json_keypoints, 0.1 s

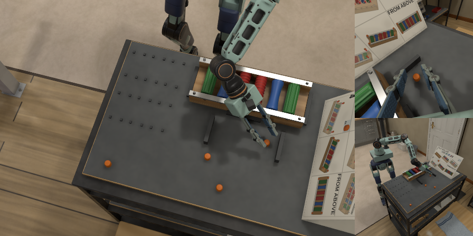R 603 450 78, 30 68 -67, 92 -40 1, 42. Camera 1131 452 1485, -32 -19 -93, -39 92 -6
{"arm": {"points": [567.5, 369.1, 158.5, 574.9, 462.8, 77.6, 631.9, 438.0, 78.0]}}

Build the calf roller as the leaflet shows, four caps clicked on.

{"arm": {"points": [567.9, 369.2, 156.5, 575.4, 462.8, 75.6, 632.4, 438.0, 76.0]}}
